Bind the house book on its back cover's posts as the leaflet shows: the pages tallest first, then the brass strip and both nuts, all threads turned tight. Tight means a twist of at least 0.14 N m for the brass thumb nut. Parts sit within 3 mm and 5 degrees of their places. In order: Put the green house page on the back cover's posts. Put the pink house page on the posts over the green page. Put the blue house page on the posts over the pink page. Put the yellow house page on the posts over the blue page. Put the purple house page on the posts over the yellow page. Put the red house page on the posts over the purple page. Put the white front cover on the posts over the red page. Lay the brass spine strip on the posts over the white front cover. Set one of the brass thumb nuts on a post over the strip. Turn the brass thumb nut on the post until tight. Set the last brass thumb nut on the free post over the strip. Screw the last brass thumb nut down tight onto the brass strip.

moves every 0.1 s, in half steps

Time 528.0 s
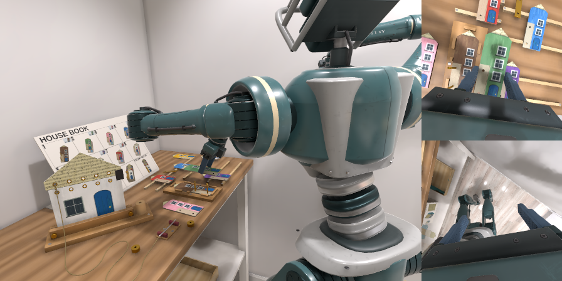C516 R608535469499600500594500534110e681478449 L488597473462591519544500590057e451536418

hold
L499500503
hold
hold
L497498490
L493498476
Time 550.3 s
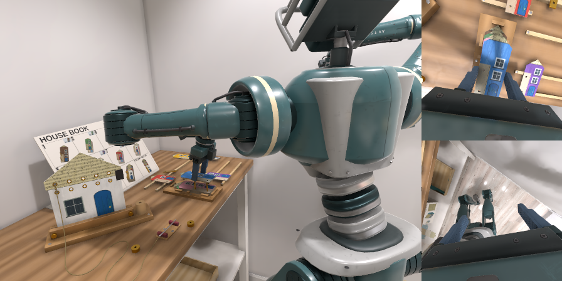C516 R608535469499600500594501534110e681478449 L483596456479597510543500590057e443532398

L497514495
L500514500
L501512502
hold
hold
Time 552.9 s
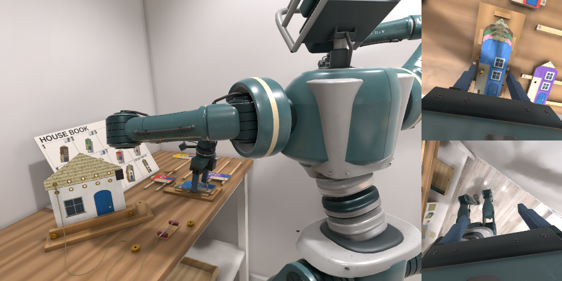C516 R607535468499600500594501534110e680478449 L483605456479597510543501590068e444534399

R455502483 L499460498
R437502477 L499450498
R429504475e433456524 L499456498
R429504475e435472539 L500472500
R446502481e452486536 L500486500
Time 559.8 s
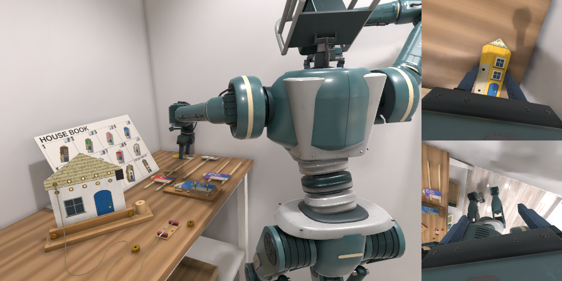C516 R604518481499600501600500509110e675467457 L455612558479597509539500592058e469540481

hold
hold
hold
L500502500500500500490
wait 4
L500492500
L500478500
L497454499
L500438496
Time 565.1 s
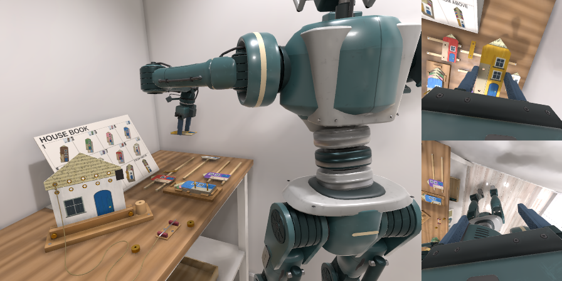C516 R609493467499600501600501509110e680442442 L463570522479597509540500592057e456505446

hold
hold
hold
hold
L501500497
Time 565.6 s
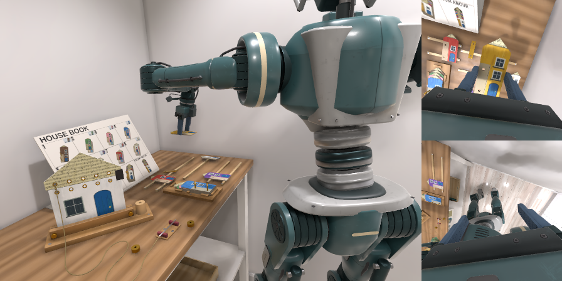C516 R609493467499600501600501509110e680442442 L463569522479597509540500592057e456505446

L505506490
L512512477
L523524453
L535534434
L542542419500502500500
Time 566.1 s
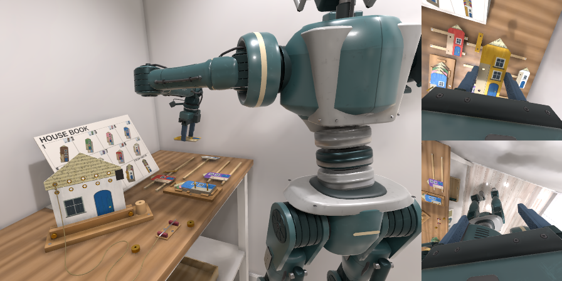C516 R609493467499600501600501509110e680442442 L469575510479597509540500592057e453506440

L545546412
L547546411
L549548410
L549546410500502500500
L548546413
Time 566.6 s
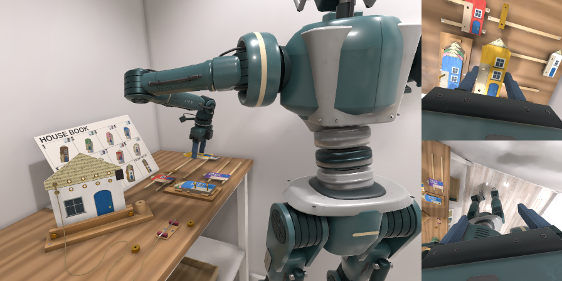C516 R609493467499600501600501509110e680442442 L482588486479597510541500591057e449509428

L544544418
L540538427
L531528446
L517518466500502500500
L509508483
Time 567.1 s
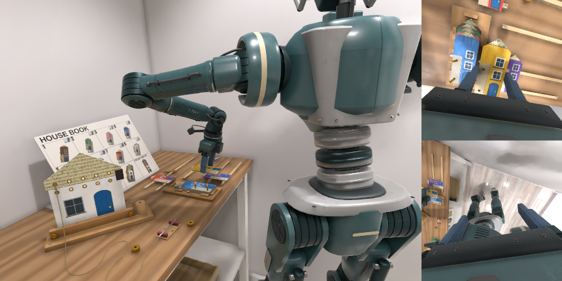C516 R609493467499600501600501509110e680442442 L490595471479597510542500591057e448512424

hold
hold
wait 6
L501500502
hold
hold
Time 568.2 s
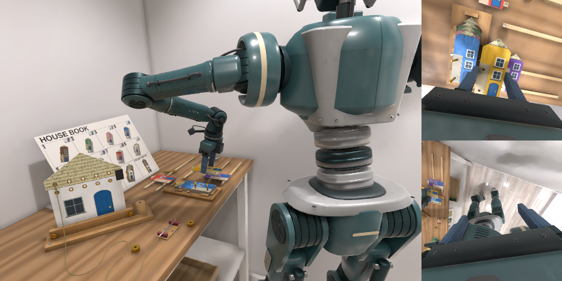C516 R609493467499600501600500509110e680442442 L491595471479597510542500591057e448512424

hold
L495500491
L490500480
L483500464499498498500
L476500452
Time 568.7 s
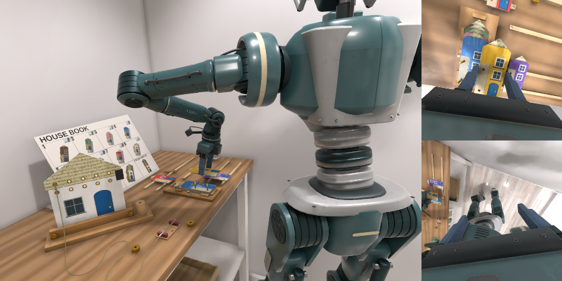C516 R609493467499600501600501509110e680442442 L488595466480598509541500591057e447510419

L473500447
L475502447497500499500
L482504462
L488508477
L496512489
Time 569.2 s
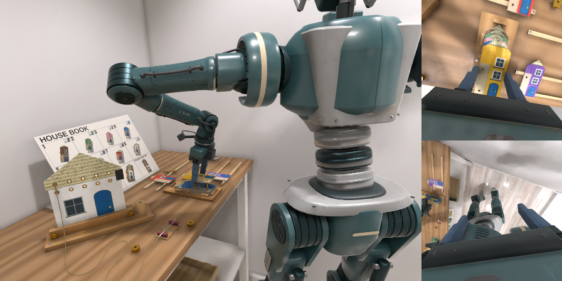C516 R609493467499600501600501509110e680442442 L483596455480598508542501591057e446506406

L500514496
L500514500
L499510503
hold
L500502500
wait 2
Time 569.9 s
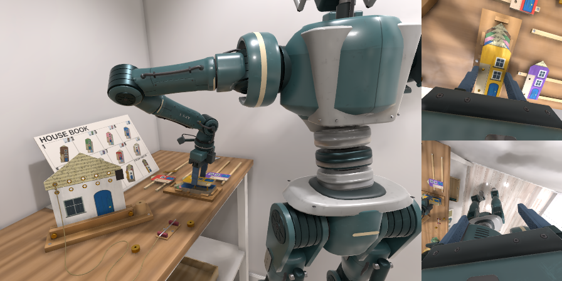C516 R609493467499600501600501509110e680442442 L483599455480598508542501591057e446507408

hold
L501512502
L501524502
L501528502
L501524502502500499511
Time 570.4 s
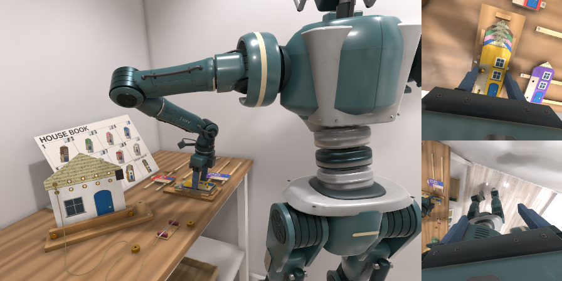C516 R609493467499600501600500509110e680442442 L483604455480598508541501591057e447508410

L501514502
hold
hold
hold
hold
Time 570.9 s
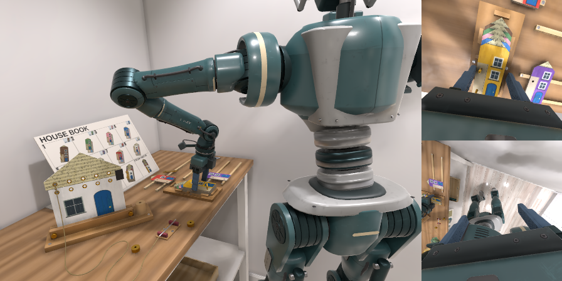C516 R609493467499600501600501509110e680442442 L483604456480598509542500591067e447509411

hold
L498492497
L498476497
L501458502
L505450509499500498503
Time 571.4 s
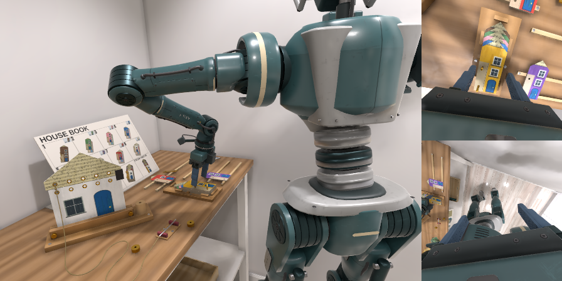C516 R609493467499600501600500509110e680442442 L483598456481598509541500591068e446507408

L518468529497500495500
L531492551494500490500
L543510575493498485500e507520585
L551514588492498484500e514520601
L551514588492500484500
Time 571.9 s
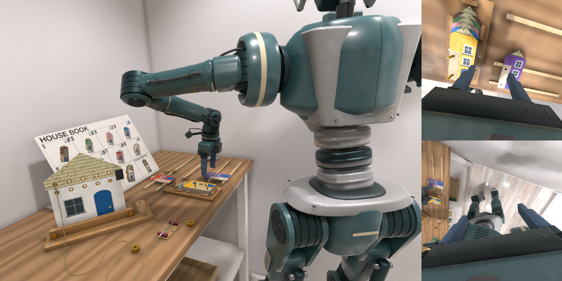C516 R609493467500600501600500509110e680442442 L493598473492600503540500591071e448510423

L548514576492500484500
L536510556497498488500
L521506534498498492500
L509502515
hold
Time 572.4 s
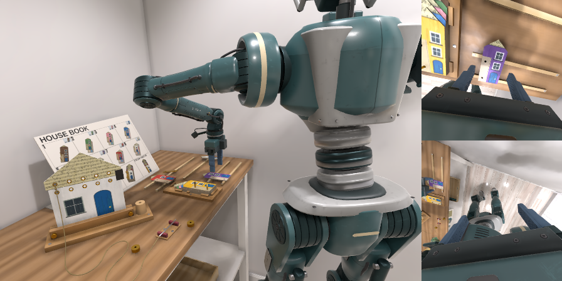C516 R609493467499600501600500509110e680442442 L500600484500600500539500592071e452514437

L500500500
hold
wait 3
L500510500
L500522500
L498536501
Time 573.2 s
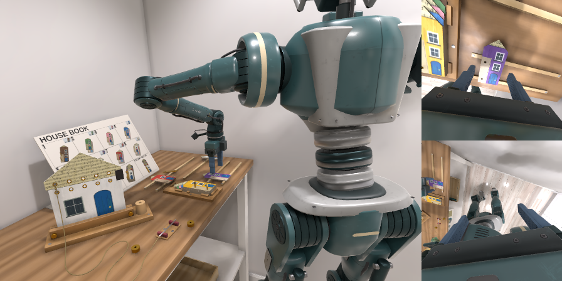C516 R609493467499600501600500509110e680442442 L500602484500600500539500592071e453515437

L498544501
L500538500502502499500
L500526500
hold
hold
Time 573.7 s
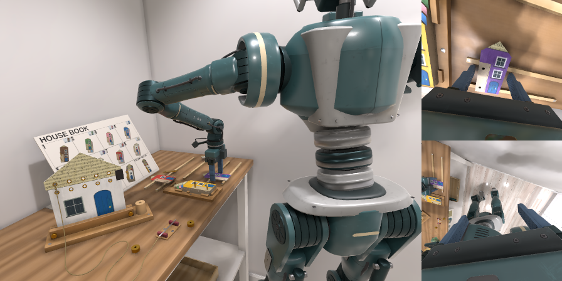C516 R609493467499600501600500509110e680442442 L499610484500600500540499592071e454518439

L500500500500500500479
hold
hold
hold
hold
hold
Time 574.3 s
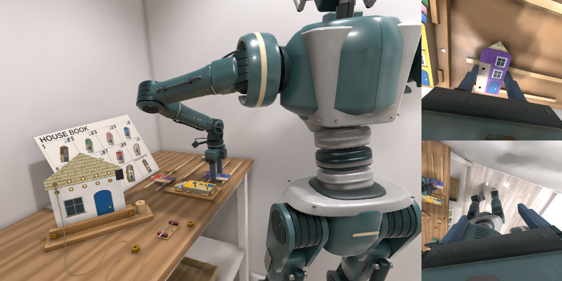C516 R609493467499600501600501509110e680442442 L499610484500600500540499592057e454518438

L500490500500500500490
L499476498
L498454497
L496438493
L486444480
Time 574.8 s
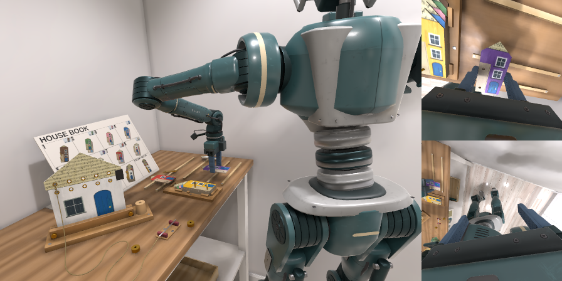C516 R609493467499600501600501509110e680442442 L499599483501600501540499592057e452514435

L477460465498502501500
L469482449
L466496443500502500500
L472504454
L482504471
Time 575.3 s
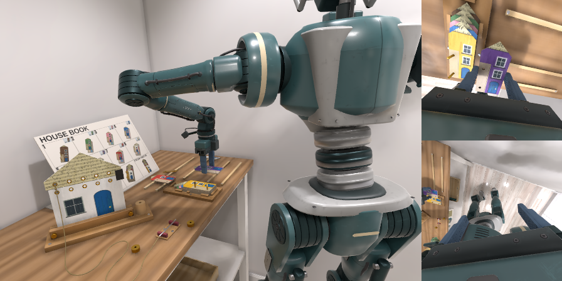C516 R609493466499600501600500509110e680442442 L491596471500600501541499591057e448510420

L492502486
hold
hold
hold
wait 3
L495500487
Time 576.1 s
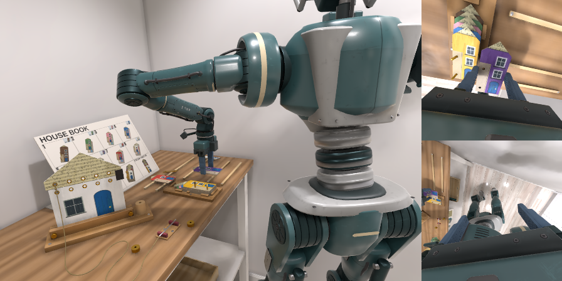C516 R609493467499600501600500509110e680442442 L491596470500600501542499591057e447509418

L488500472
L478500452
L471500440498502501500
L472500442
L479502454
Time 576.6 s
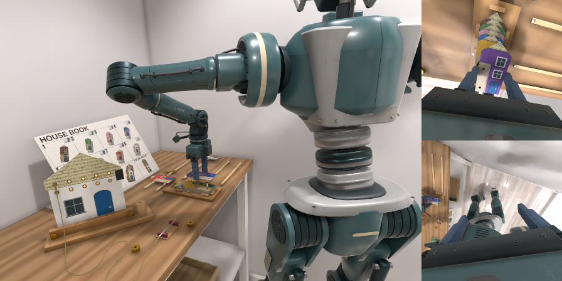C516 R609493467499600501600501509110e680442442 L484596457500600500542500591057e446505405

L489510474
L497516490
L500516500
L501514502
hold
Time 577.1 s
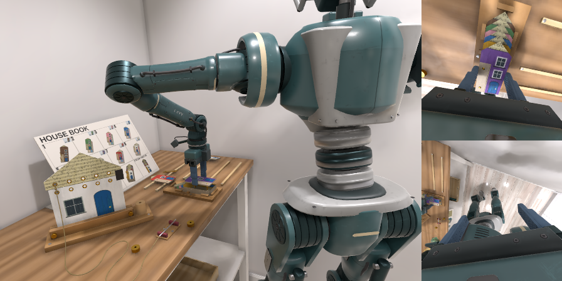C516 R609493467499600501600501509110e680442442 L484599454500600500542500591057e447505404

hold
hold
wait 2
L498510501
L500520500
L500524500
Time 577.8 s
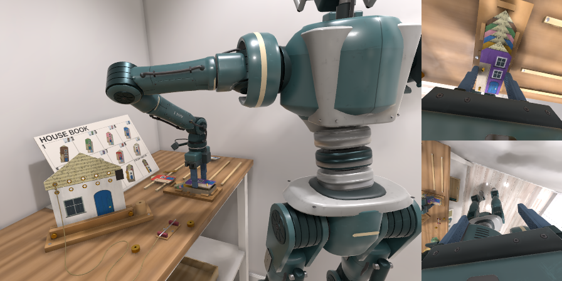C516 R609493467499600501600500509110e680442442 L484602454500600500542500591057e446506405

L500520500500498500511
L500512500
hold
hold
hold
hold
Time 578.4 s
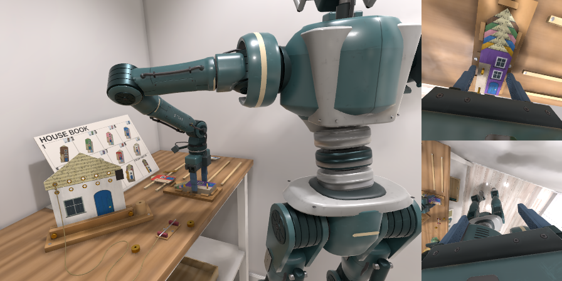C516 R609493467499600501600500509110e680442442 L484604454499600500542501591068e446507407

L500488500
L500474500
L497460502
L490454503500502500503
L475468517
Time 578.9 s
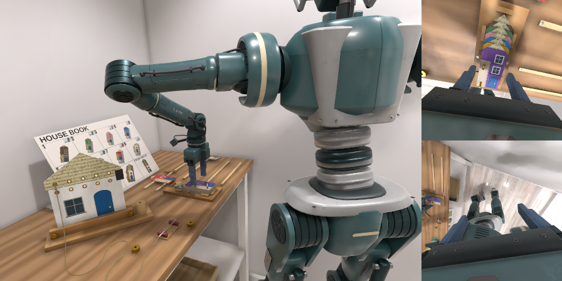C516 R609493467499600501600501509110e680442442 L483597455500600500542500591069e447504402

L456488531499500498500
L436502545
L425508557
L419510560
L419510560
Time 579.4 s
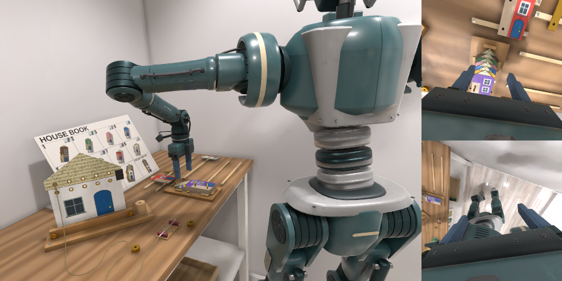C516 R609493467499600501600501509110e680442442 L465596467500600500542500591071e446505406

L417510559
L420510557
L425510554500500500500e501508548
L436508548e504504549
L453504535
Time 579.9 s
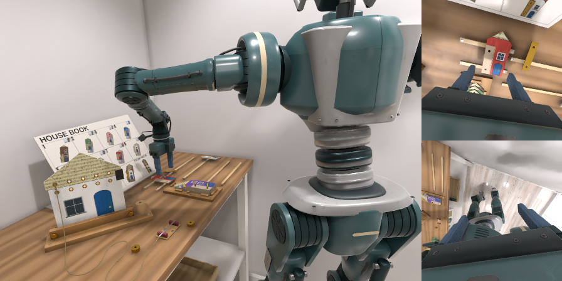C516 R609493467499600501600501509110e680442442 L446599481500600499542500591071e447508418

L474504518
L486502508
hold
hold
hold
hold
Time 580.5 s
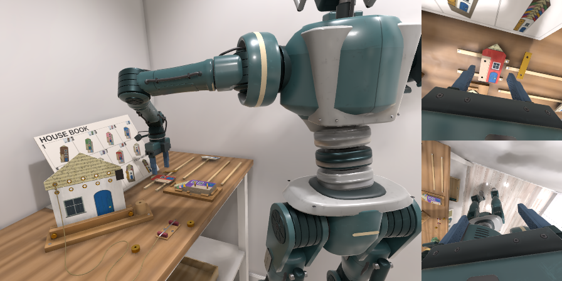C516 R609493467499600501600501509110e680442442 L441600484500600500542500591071e447508420

hold
hold
L500510500
L498520501
L498534501502498499500
L497542499
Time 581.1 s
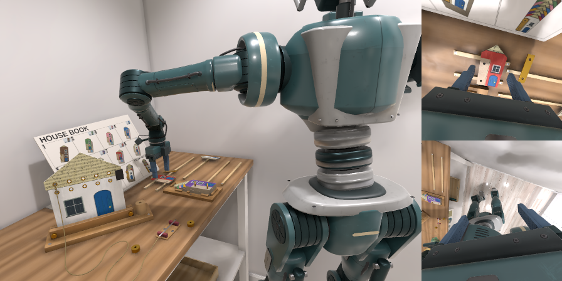C516 R609493467499600501600501509110e680442442 L440605484500600500541500591071e448510422

L497538499
L500526500
L500512500
hold
hold
L500500500499500498479
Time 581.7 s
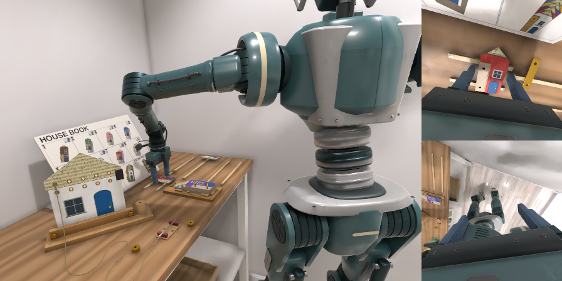C516 R609493467499600501600501509110e680442442 L440609484500600501541499591071e448512424

hold
hold
hold
hold
hold
L500488500498500501490
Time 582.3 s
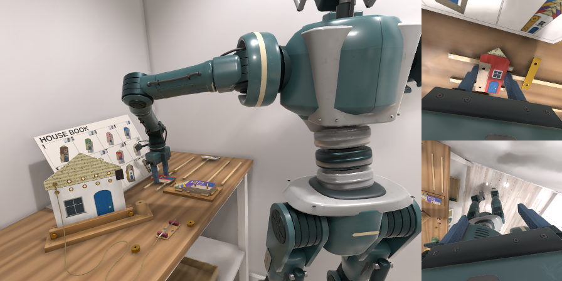C516 R609493467499600501600500509110e680442442 L440609484501600500541499591057e448512424

L500474500
L502452499501500502500
L506436494
L520442483
L540462469
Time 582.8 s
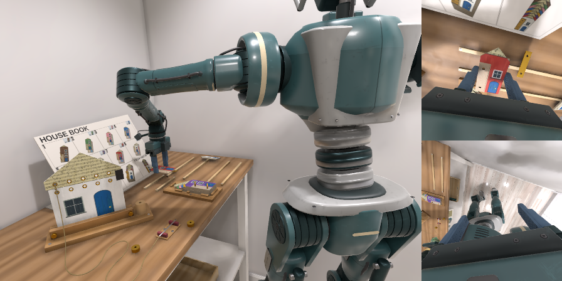C516 R609493467499600501600500509110e680442442 L442597483500600500541500591057e447508417

L561482454
L576496445
L585504440
L585504440500500500500
L585504440
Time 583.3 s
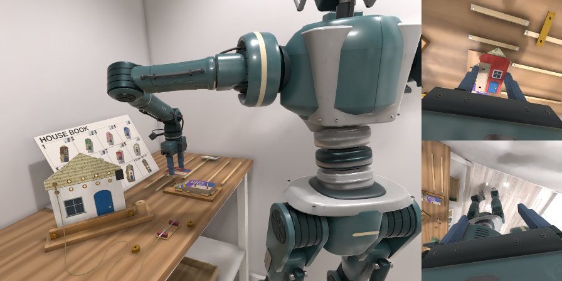C516 R609493467499600501600500509110e680442442 L462595469500600501541500591057e446505406

L583504441
L576504445
L567504453
L548502467
L530500480
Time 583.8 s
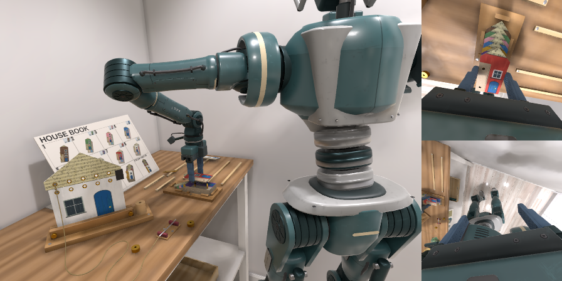C516 R609493467499600501600500509110e680442442 L482596456500600500541500591057e447504402

L513500490
hold
hold
L500500500
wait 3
L500504500
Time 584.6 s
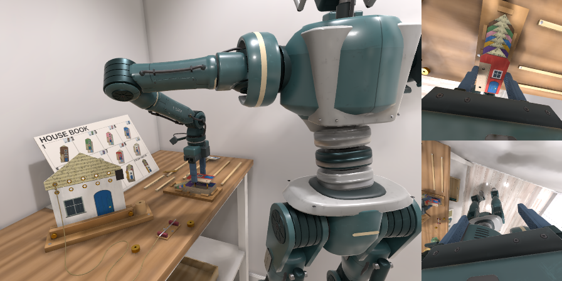C516 R609493467499600501600500509110e680442442 L483596454500600500541500591057e447504401

L501508502497500499500
L501510502
L500512500
L502512499
L502508499
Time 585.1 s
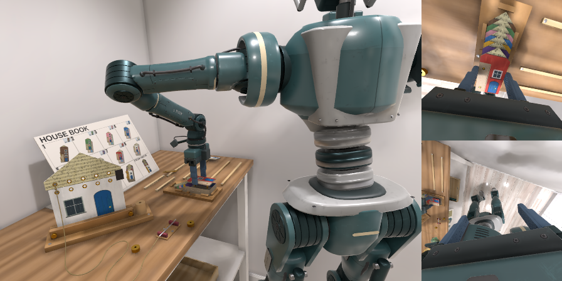C516 R609493467499600501600501509110e680442442 L484599454501600499541501591057e447505404

L500504500
hold
hold
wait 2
L500508500
L500516500
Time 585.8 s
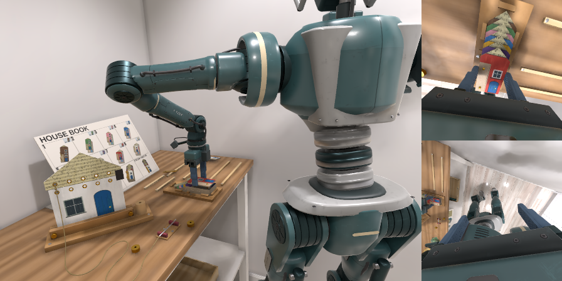C516 R609493467499600501600501509110e680442442 L484600454501600499541501591057e447505404

L500518500
L500516500500500500511
L500510500
hold
hold
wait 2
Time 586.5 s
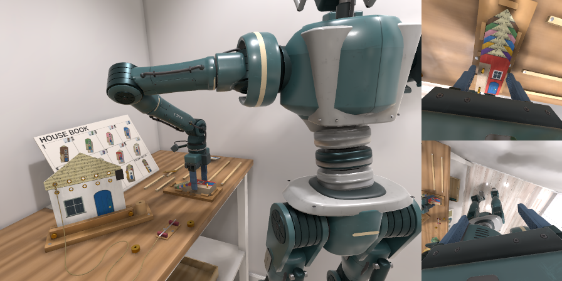C516 R609493467499600501600500509110e680442442 L484603454501600499541501591068e446506406

L500486500
L501472502500500500506
L501460509
L503458521
L507474550502500503500
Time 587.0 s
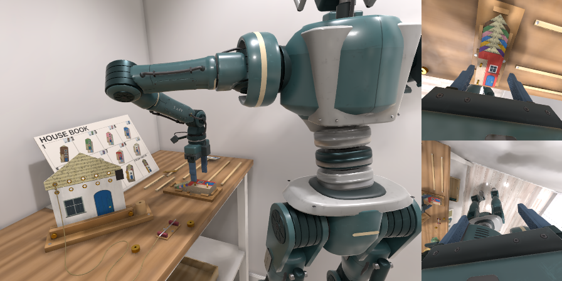C516 R609493467499600501600500509110e680442442 L484595458500600499541501591074e447504404

L511496577503502505500
L513506599504502507500e504526593
L514508608505502509500e514518608
L514506613505500509500e521518604
L515506610505500509500e528520597
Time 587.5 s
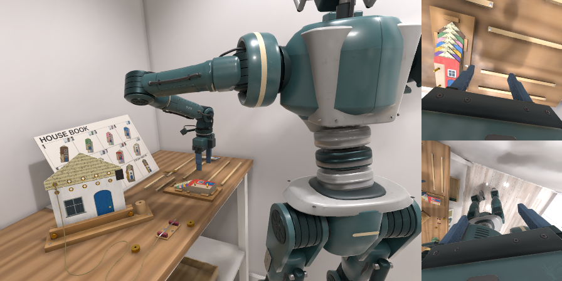C516 R609493467499600501600500509110e680442442 L487597485494600503542500591074e449510428

L516508612505502509500e534518596
L516508612505502509500
L516508612505502509500
L516508612505502509500
L516508612504502507500
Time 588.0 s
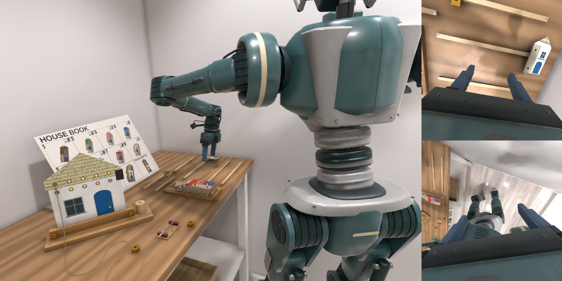C516 R609493467500600501600500509110e680442442 L491599515486599506544501590074e461515452

L516508612504500507500
L514508606507500508500
L513508592506502506500
L508504568503502505500
L504504542
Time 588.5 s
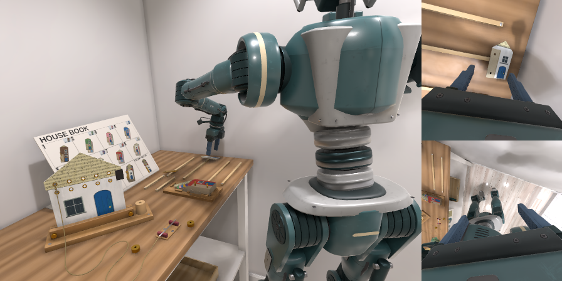C516 R609493467499600501600500509110e680442442 L494601539480598509544501590074e478519469

L501502518
L500502504503500501500
hold
hold
hold
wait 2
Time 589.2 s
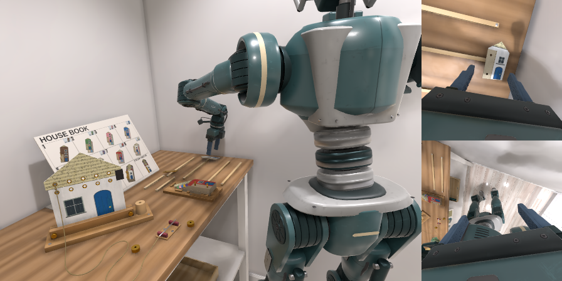C516 R609493467499600501600500509110e680442442 L494601540480597510544500590074e480520471

L503510501
L505522501
L508538502
L508548502
L507542500
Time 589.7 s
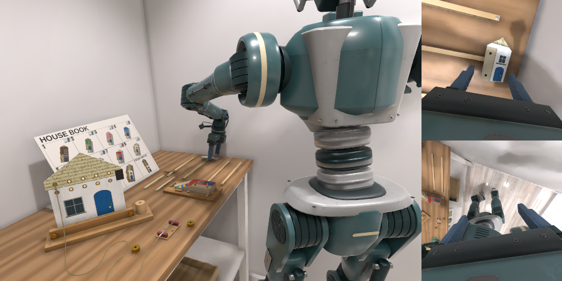C516 R609493467499600501600500509110e680442442 L496607541480597510544500590074e484524472

L504526500
L500512500
hold
L501502502
L501502502501500502474
